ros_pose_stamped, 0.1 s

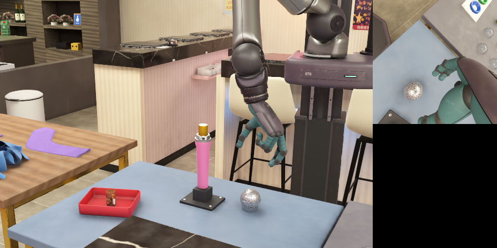R 461 -117 163, -2 -37 -93, 5 93 -37, 78, tips 14 0 125, 24 93 125, 6 93 125, -10 40 66, -21 39 60. Base. Camera 1532 87 548, -90 -33 -28, -34 94 0
pose: {position: {x: 0.4608, y: -0.1174, z: 0.1625}, orientation: {x: -0.029, y: -0.981, z: 0.190, w: 0.007}}
gripper: {position: 0.0780}
thumb: {thumb_x: 0.0145, thumb_y: 0.0002, thumb_z: 0.1247}
index: {index_x: 0.0235, index_y: 0.0932, index_z: 0.1253}
middle: {middle_x: 0.0059, middle_y: 0.0933, middle_z: 0.1253}
ring: {ring_x: -0.0098, ring_y: 0.0403, ring_z: 0.0662}
little: {little_x: -0.0215, little_y: 0.0387, little_z: 0.0599}
base: {forward: 0.0000, left: 0.0000, turn_left: 0.000}

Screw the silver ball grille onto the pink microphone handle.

pose: {position: {x: 0.4605, y: -0.1119, z: 0.1014}, orientation: {x: -0.025, y: -0.973, z: 0.230, w: 0.004}}
gripper: {position: 0.0778}
thumb: {thumb_x: 0.0146, thumb_y: 0.0003, thumb_z: 0.1247}
index: {index_x: 0.0235, index_y: 0.0934, index_z: 0.1253}
middle: {middle_x: 0.0058, middle_y: 0.0934, middle_z: 0.1254}
ring: {ring_x: -0.0099, ring_y: 0.0402, ring_z: 0.0655}
little: {little_x: -0.0213, little_y: 0.0387, little_z: 0.0599}
base: {forward: 0.0000, left: 0.0001, turn_left: 0.000}
